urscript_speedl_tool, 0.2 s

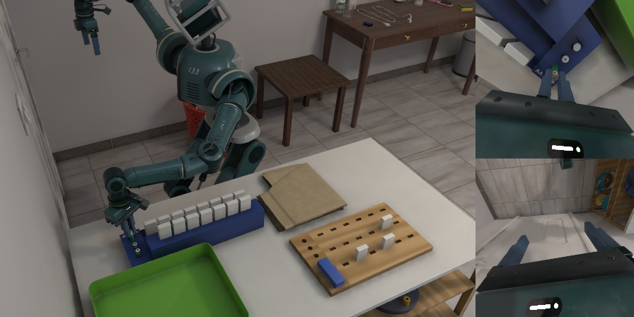R -575 724 1665, 0 100 0, 56 0 -83, 110. L -343 1056 989, 8 100 -4, -55 1 -84, 13. Base. Camera 1141, 0 61 79, 100 0 0

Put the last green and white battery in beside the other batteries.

speedl(in_tool([0.000, 0.000, 0.000, 0.00, 0.00, 0.00]), a=5) # right
rq_move(0) # right
speedl(in_tool([0.016, -0.002, 0.010, -0.01, -0.23, 0.00]), a=5) # left
rq_move(255) # left
set_base([0.000, 0.000, 0.00])
